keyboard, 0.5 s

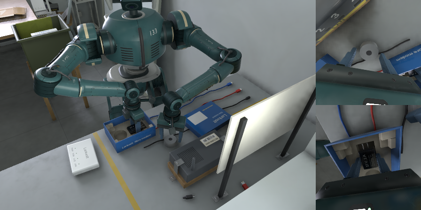R -112 818 768, 1 100 -1, 52 -1 -85, 45. L 45 823 704, -1 100 0, -97 0 25, 69. Base. Camera 855, -1 67 74, 100 1 0

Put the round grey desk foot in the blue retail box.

R> r10 j1 z49 L> x17
